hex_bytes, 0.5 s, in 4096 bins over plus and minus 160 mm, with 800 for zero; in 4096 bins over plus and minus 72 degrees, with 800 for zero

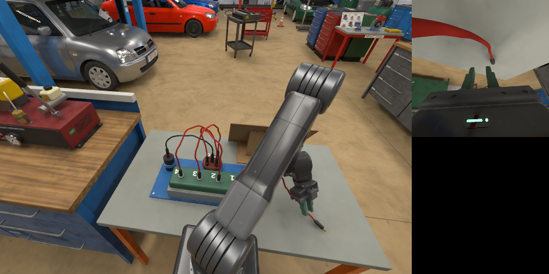R 424 726 349, 27 84 -47, 87 0 50, 25. Base. Camera 802, 0 67 75, 100 0 0

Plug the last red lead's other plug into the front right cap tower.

7FC7E77F1800800800C5590E607801
